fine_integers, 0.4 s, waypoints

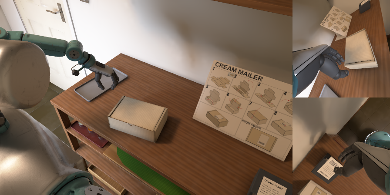R 426 -536 140, 88 0 -47, -47 -3 -88, 30, tips 15 24 124, 21 69 125, 4 69 126. L 515 234 180, 1 0 -100, -71 70 -1, 30, tips 15 -24 124, 21 -69 125, 4 -70 125. Base. Camera 6 -423 847, 56 47 -68, 62 -78 -3
42643,-53578,14006,-15857,15398,-9488,2985,1501,2432,12416,2117,6911,12547,438,6922,12553,51540,23434,17956,-12063,28945,-91,3012,1505,-2410,12397,2104,-6874,12511,446,-6972,12533,0,0,0

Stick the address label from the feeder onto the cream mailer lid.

43528,-53064,11112,-15145,14461,-10092,2828,1501,2532,12416,2110,6884,12571,438,6822,12553,51569,23443,17921,-12062,28948,-93,3021,1520,-2382,12400,2102,-6896,12516,449,-6995,12499,2,8,4
